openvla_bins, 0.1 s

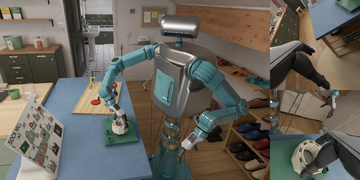R -93 209 1127, 1 87 49, 74 32 -59, 96, tips 15 -10 124, 21 103 125, 4 101 126. L 271 332 910, 10 84 53, 88 -33 35, 96, tips 15 12 123, 21 -106 124, 4 -106 125. Base. Camera 794, 1 -89 -45

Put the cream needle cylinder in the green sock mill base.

128 129 128 128 128 128 216 128 128 128 128 128 128 128 128 128 128 128 128 128 128 128 255 128 128 128 128 128 128 128 128 128 128 128 128
